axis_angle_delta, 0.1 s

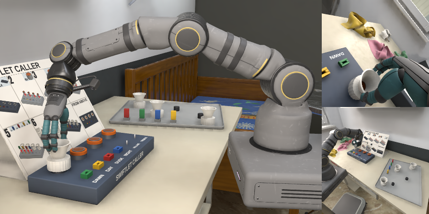R 599 87 111, 0 0 -100, 8 100 0, 52, tips 13 7 105, 20 71 106, 6 71 105. Base. Camera 314 853 395, 5 -97 -24, -100 -6 1

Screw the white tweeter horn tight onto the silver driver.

position: 0.0 0.0 0.1; rotation: 0.00 0.00 -1.00 31.5; gripper: 3.7; thumb: 0.0 0.7 0.0; index: -0.1 -0.4 0.0; middle: 0.0 -0.4 -0.1
base: 0.0 0.0 0.0
